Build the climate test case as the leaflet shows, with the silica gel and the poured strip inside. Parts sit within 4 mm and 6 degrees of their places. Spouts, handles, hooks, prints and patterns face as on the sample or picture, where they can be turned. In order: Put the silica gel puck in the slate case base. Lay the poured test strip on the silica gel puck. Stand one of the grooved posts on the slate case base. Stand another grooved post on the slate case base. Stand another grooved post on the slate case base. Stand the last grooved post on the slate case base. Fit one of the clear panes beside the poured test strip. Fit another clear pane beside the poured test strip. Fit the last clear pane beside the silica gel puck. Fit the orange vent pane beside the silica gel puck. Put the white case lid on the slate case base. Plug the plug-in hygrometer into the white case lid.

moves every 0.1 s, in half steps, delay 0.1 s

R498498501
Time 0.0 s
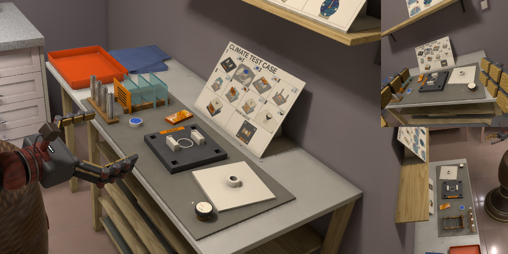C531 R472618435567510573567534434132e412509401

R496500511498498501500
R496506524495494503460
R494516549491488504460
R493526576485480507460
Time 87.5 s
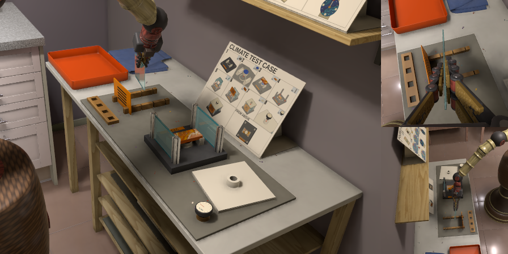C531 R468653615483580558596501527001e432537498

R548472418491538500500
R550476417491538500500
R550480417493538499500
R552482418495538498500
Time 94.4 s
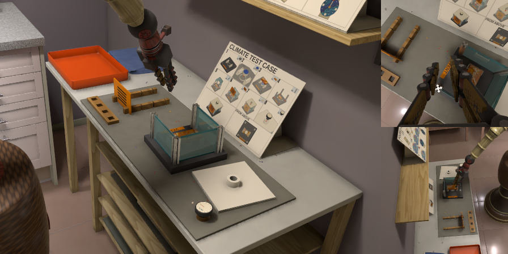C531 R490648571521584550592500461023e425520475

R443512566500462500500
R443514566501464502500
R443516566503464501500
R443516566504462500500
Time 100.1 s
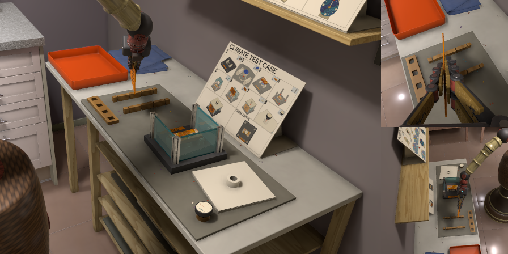C531 R462653610490575565599501514001e425538491

R540476457498536501500
R541480455498538501500
R541482456499538498500
R540482457499536498500
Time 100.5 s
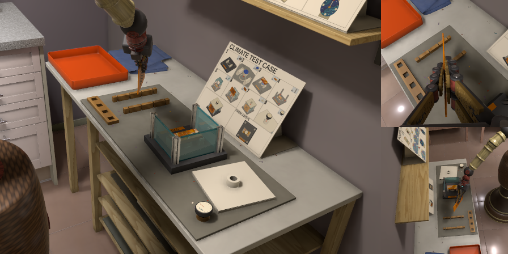C531 R471649601508575565599501487001e422531485

R540484457500536500500
R540486457500538500500
R540490457499538498500
R540490457499536498500
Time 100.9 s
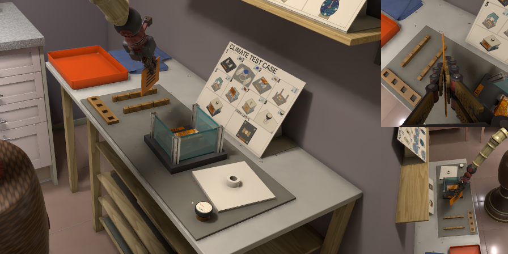C531 R479647593525575561592501461001e420525482

R540492457500536500500
R540492457500538500500
R540494457498538501500
R539496455497538499500
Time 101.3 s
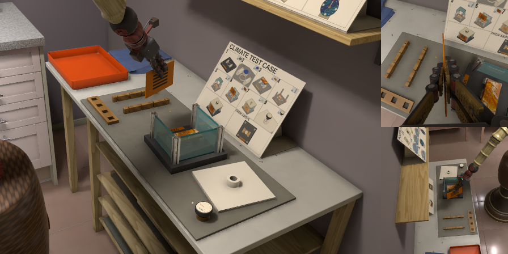C531 R488645584540576552578501437001e421518484

R541500455499538498500
R537504456499536498500
R536506459500534500500e516502526
R530512464500528500500
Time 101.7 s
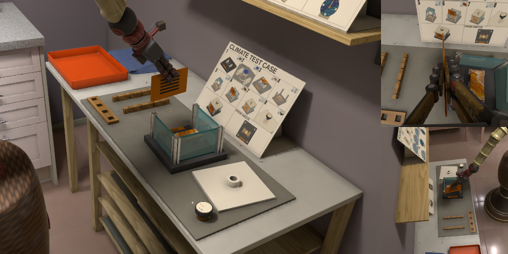C531 R496647575552576539559501419001e423516487

R524516471499522498500
R515520480499516498500
R507516490
R501510493500504500500
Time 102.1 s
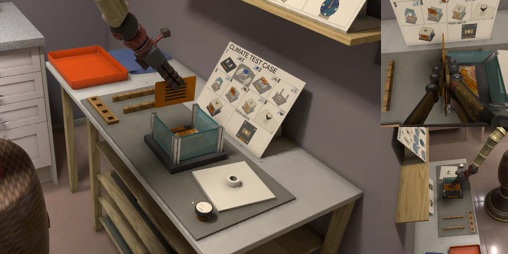C531 R500651572557576532549500413001e424518490

hold
hold
R499500498
R502506499502500499500
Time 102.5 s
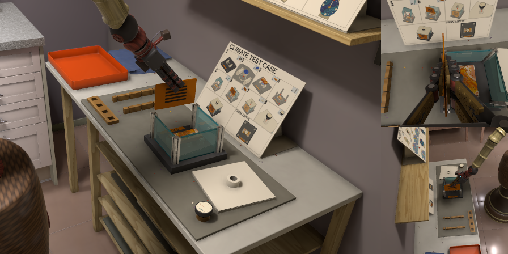C531 R500652571557576531548500412001e425519490

R502510499
R501508497
R498508496
R498508496
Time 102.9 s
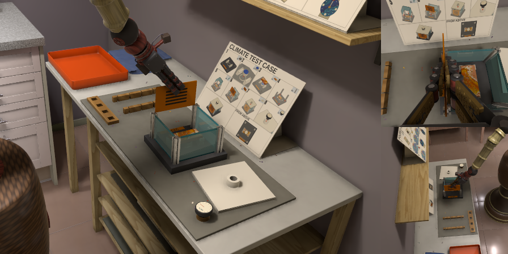C531 R501655572557575532548500412001e425521491

hold
hold
hold
R498510496
R498530496
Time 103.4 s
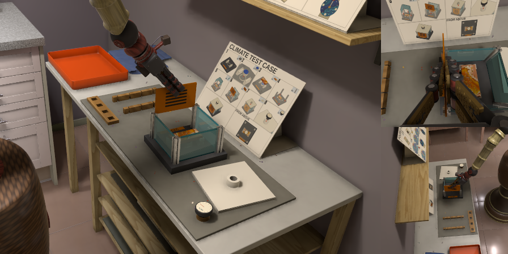C531 R501655572557575532548500412001e425521491

R498552496
R498564496e519552531
R498568496e520554535
R498566496
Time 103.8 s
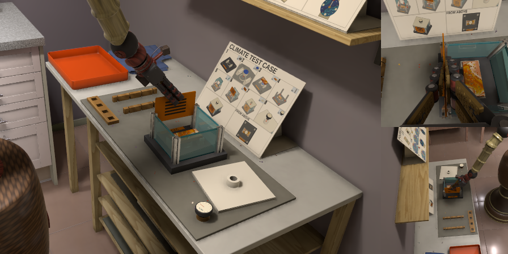C531 R501668571557576531548500412001e429531497

R498548496
R498528496502500499517
R498508496
hold
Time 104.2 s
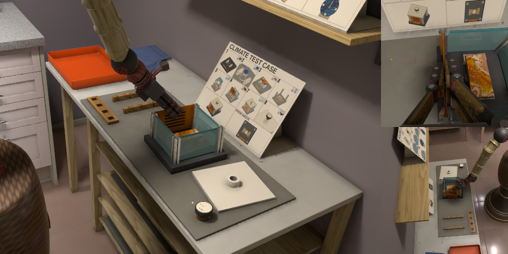C531 R501678571558575532548500412001e430537499

hold
hold
hold
hold
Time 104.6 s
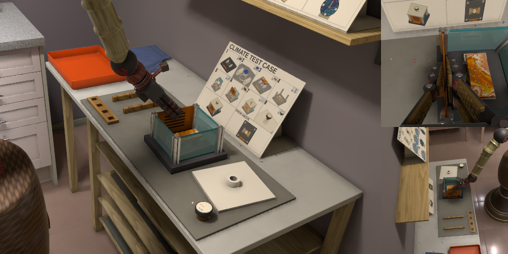C531 R501678571558575532548500412011e430537499

hold
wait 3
R498498496
R500498496
R501498497
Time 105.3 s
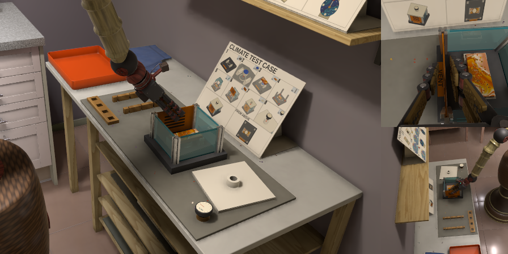C531 R500678571558575532548500412023e430537499

hold
hold
R498496496
R498494496
R498482496
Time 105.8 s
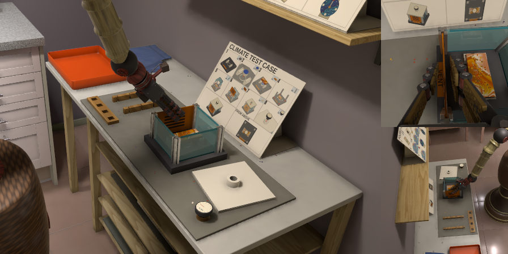C531 R501678571558575532548500412023e430537499

R502464495
R506440489501502502500
R512422479499504503537
R523420465499506503500
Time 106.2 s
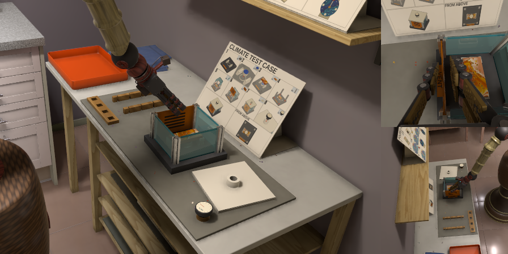C531 R502667570557576531547501412023e429529495

R533434452499510503500
R547454436497512504500
R557472423497514504500
R563492413498516505500
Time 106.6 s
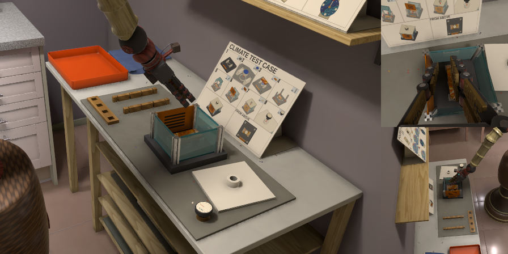C531 R511657557558578526540501408030e432520487

R564504411498518505500
R562516411498518505500
R561524414497518504500
R561528414497518504500
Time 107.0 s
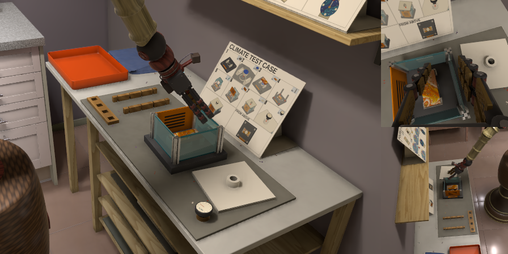C531 R525660539557580517528501404060e440521481

R561530414497516504500
R561534414498516505500
R559540418498516505500
R555544424500516504500
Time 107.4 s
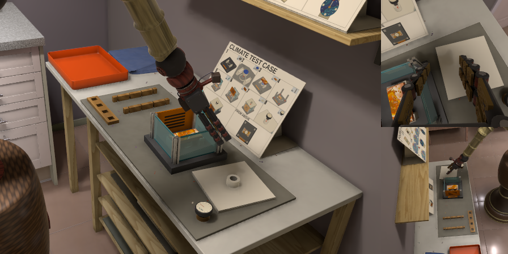C531 R538668522555583510516501401060e450525477

R549548431499514503500
R537546443499510503500
R525544460500508500500
R513534476
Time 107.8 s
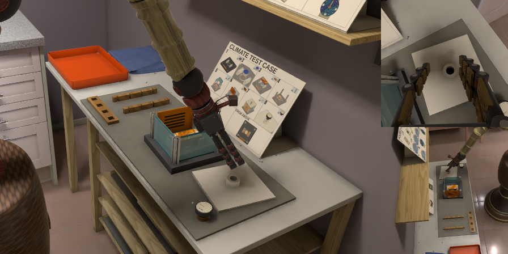C531 R547678511554584505509501400060e458531475

R503524488500502500500
R500510496
R499502498
hold
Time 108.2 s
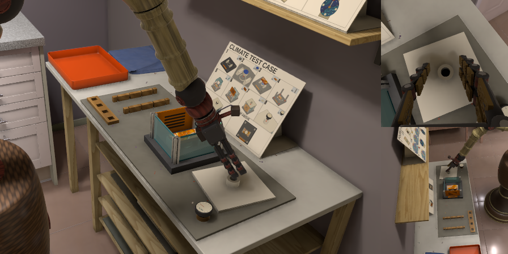C531 R548683509554584505507501400060e461536475

hold
R497506495
R496518495499500498500
R496534495
R496544495
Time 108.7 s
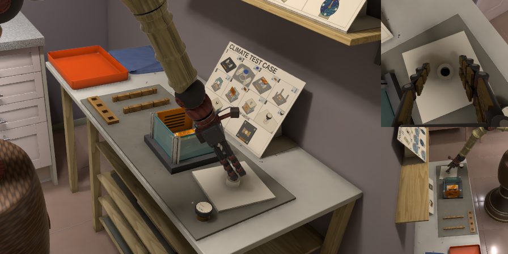C531 R548686509554584504507500400060e461540475

R498540496
R498526496500500500470
R498510496
R496502497
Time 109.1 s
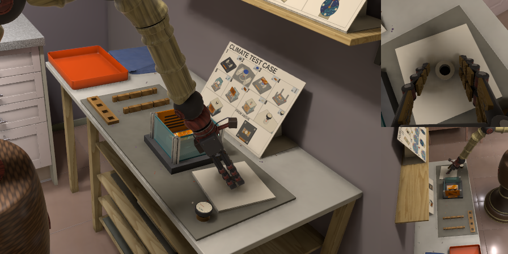C531 R548694509554584504507500400060e462545476

hold
hold
R498498496
hold
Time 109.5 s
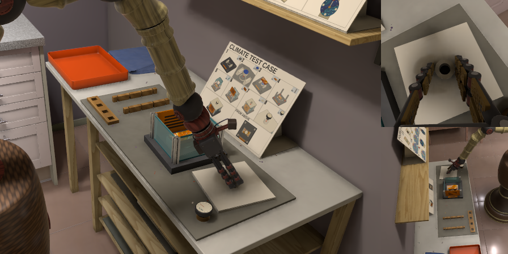C531 R548694509554584504507500400039e462545476

hold
hold
R498484496
R498464496
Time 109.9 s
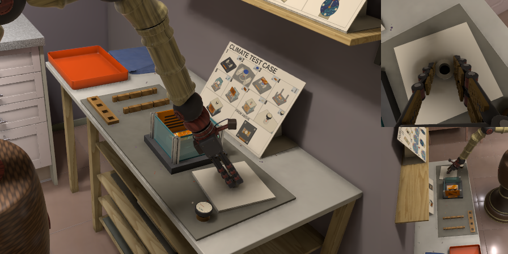C531 R547694509554584504507500400036e462545476

R497436499502500499500
R494416501
R489400510
R483396517500498500500
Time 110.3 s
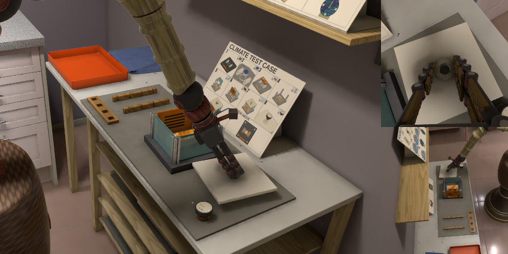C531 R547680509554584505508500400036e458532474

R475398527
R465406538500498500500
R453424551500496500500
R444442564
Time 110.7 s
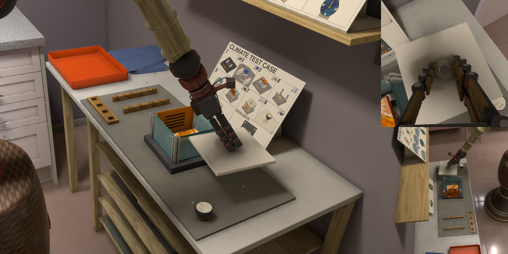C531 R541660516554584505509500400036e448518474

R436464572500496500500
R432480578500494500500
R431494579500494500500
R431500579500494500500
